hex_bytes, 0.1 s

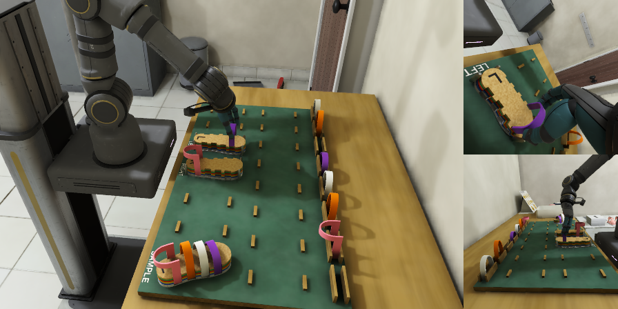R 8 563 850, 27 96 -3, 12 0 99, 52, tips 13 8 104, 17 72 105, 3 72 105. Base. Camera 650, 1 61 79, 100 -1 0

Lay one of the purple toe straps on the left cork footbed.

81B80584C80080080063A800800800800800800800800800800800800
